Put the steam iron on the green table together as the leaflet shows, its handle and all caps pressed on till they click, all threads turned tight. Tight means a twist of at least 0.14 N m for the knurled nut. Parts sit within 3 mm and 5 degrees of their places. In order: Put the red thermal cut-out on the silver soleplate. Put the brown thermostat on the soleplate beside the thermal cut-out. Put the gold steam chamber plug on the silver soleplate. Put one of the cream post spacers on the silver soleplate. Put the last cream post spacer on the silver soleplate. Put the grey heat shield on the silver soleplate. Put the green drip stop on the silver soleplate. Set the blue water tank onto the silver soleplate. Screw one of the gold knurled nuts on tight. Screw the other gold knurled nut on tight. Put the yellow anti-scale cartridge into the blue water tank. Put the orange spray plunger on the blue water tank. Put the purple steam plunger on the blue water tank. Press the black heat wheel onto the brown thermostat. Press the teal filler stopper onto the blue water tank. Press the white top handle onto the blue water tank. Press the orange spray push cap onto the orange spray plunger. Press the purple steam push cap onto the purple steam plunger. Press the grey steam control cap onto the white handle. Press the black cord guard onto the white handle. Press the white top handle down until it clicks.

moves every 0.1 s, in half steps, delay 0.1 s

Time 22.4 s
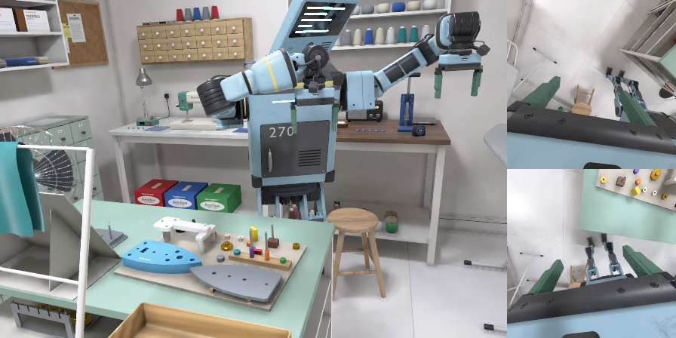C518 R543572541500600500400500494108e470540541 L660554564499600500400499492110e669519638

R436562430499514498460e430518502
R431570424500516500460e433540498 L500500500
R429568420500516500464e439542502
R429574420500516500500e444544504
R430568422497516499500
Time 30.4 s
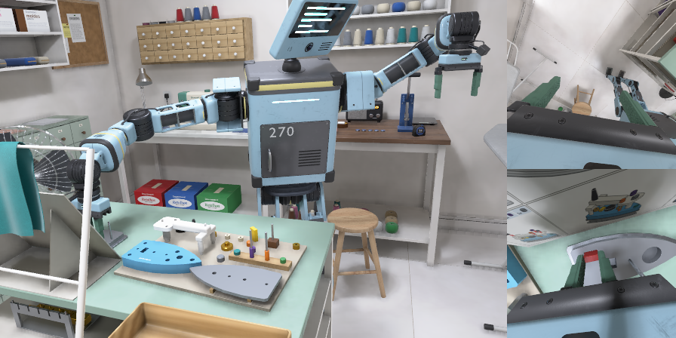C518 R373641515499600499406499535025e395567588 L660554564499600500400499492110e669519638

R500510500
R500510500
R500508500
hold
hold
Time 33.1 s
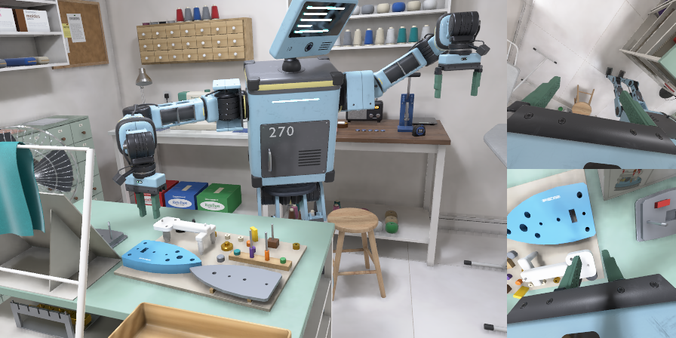C518 R425622510499600499407500537039e397563583 L660554564499600500400499492110e669519638

R623500489500502500500
R623500489e539500442
R623500489e546498438
R623500489e555502434
R625500488499502498500e561506436
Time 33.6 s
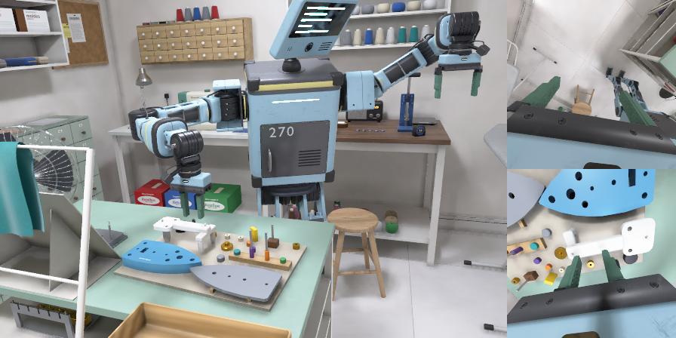C518 R458621507499600499408500538039e409564567 L660554564500600500400500492110e669519638

R623500489e568506437
R623498489e575504438
R623500489502502499500e580504440
R624504490e588506443
R615506490e586506453
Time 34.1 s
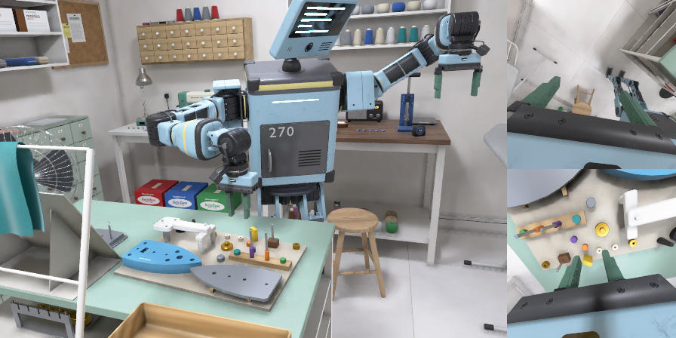C518 R491622504500600500408500540039e429565550 L660554564500600500400500492110e669520638

R600510491e579506465
R573516495
R540518496
R514516498
hold
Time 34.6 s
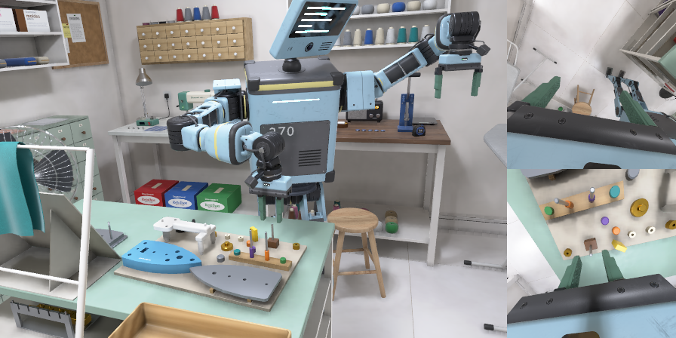C518 R508625502500600500408499540039e443567544 L660554564499600500400499492110e669519638

hold
R500500500
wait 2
R500516500
R501534502500502500500
R499546503
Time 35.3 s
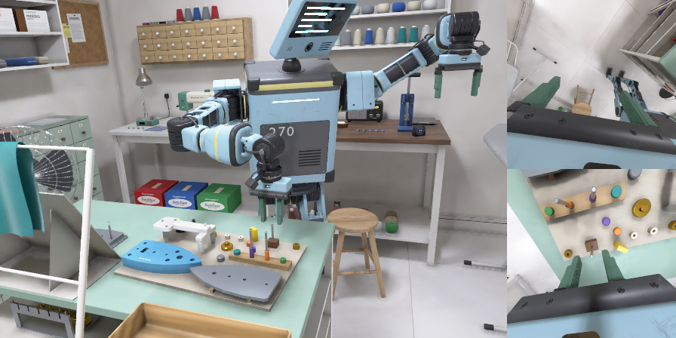C518 R508628502500600500408500540039e443569544 L660554564499600500400499492110e669519638

R500546500
R500544500
R500542500
R500532500
R500522500
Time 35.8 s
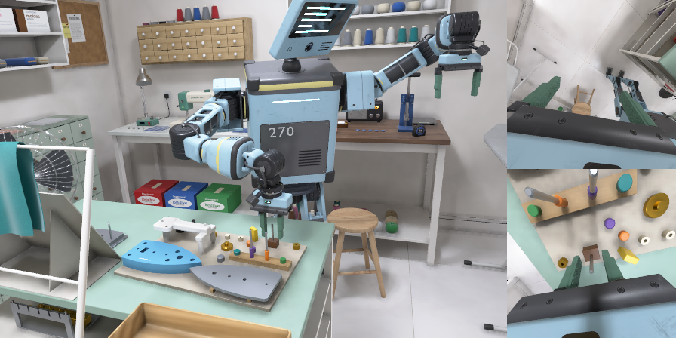C518 R508640502500600500409500541039e444575545 L660554564499600500400499492110e669519638

R500512500
hold
hold
R500500500500500500461
hold
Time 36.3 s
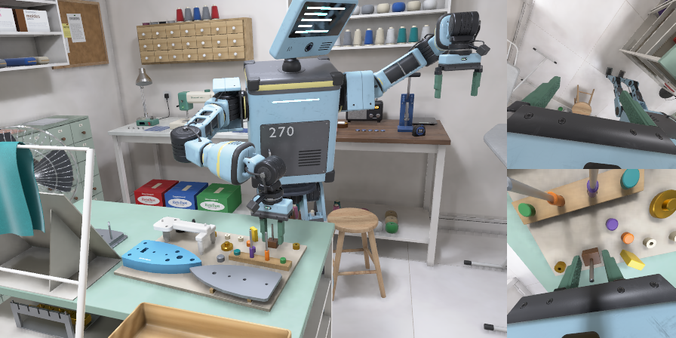C518 R508642502500600500409500541039e444576545 L660554564499600500400499492110e669519638

hold
hold
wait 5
R502500499
hold
hold
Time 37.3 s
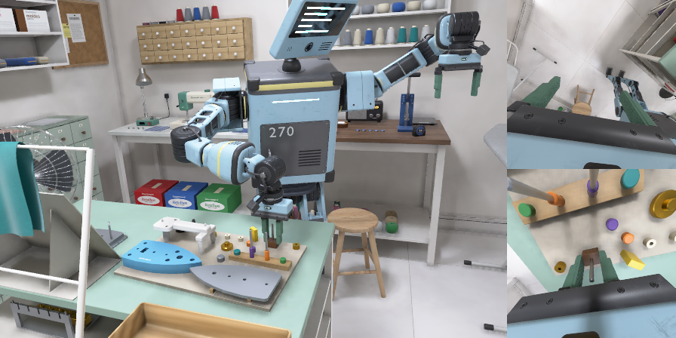C518 R508642502500600500409500541029e444576545 L660554564499600500400499492110e669519638

hold
R500470500e495478498
R496438500
R479412503
R455408508
R422422512
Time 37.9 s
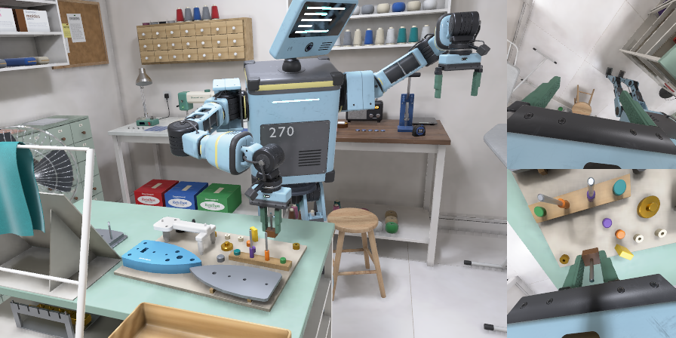C518 R505628503500600500409500541029e439568546 L660554564499600500400499492110e669519638

R395446516500498500500e412470539
R379472519e405480551
R375486521e409488560
R375494521501498502500e416494566
R377498520e423496567
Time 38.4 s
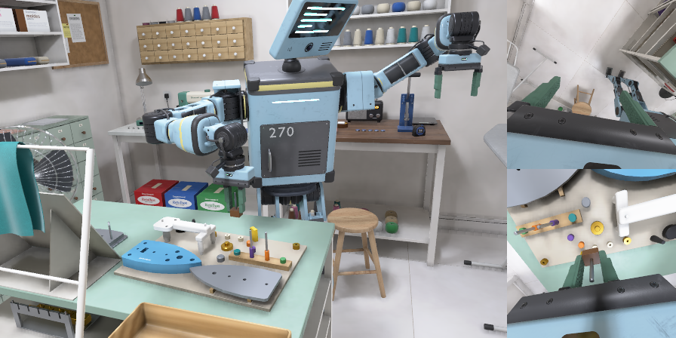C518 R479618507500600499408500540029e419563557 L660554564499600500400499492110e669519638

R376504519e429498571
R374502519e436496575
R376498519500498500500
R375502521
R375500521
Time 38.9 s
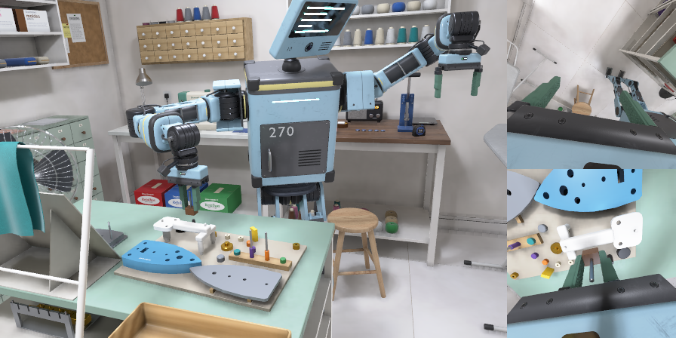C518 R446618513500600499408500538029e401562576 L660554564499600500400499492110e669519638

R375500521501498502500
R376500519
R376500519
R375500521
R375502521500498500500
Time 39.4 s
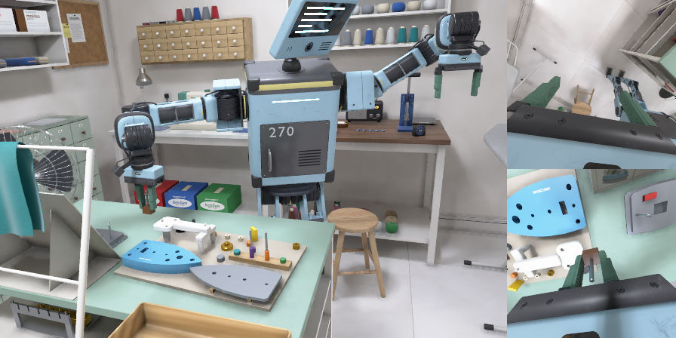C518 R412618518499600499407500537029e392562593 L660554564499600500400499492110e669519638

R376506519
R376514519
R382530518
R393546517499498503500
R427568510
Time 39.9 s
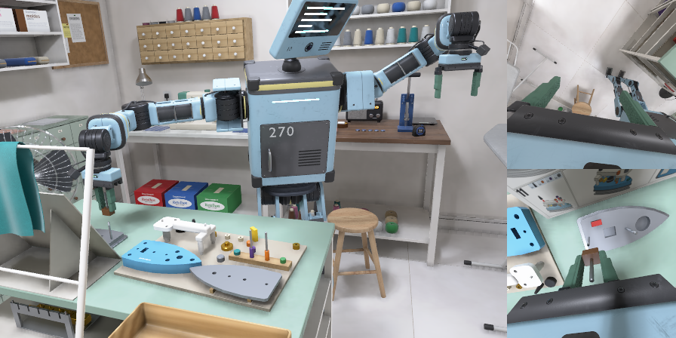C518 R379621524500600500407500536029e390562601 L660554564499600500400499492110e669519638

R464580504
R489566501
R497540499
R502518499
hold
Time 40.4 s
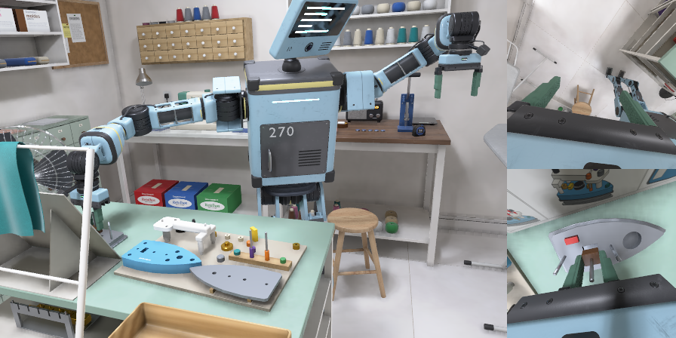C518 R368637526499600499407499535029e391565598 L660554564499600500400499492110e669519638

hold
hold
R499502498
R499506498502498499500
R499510498501496497500
R499512498
